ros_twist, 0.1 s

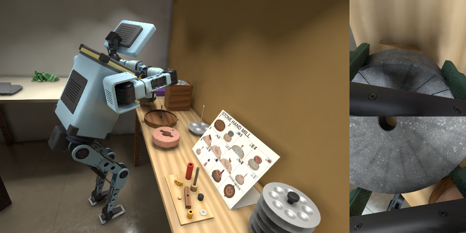R 418 83 887, -2 -1 -100, 75 -66 0, 110. L 514 194 889, 2 2 -100, 75 -66 0, 110. Base. Camera -389 -1089 1476, 63 63 -45, 74 -66 11

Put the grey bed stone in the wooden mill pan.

right_twist: {linear: {x: -0.046, y: -0.194, z: 0.087}, angular: {x: 0.01, y: -0.04, z: -0.16}}
right_gripper: {position: 0.110}
left_twist: {linear: {x: -0.029, y: -0.196, z: 0.090}, angular: {x: 0.05, y: 0.03, z: -0.07}}
left_gripper: {position: 0.110}
cmd_vel: {linear: {x: 0.000, y: 0.000}, angular: {z: 0.00}}
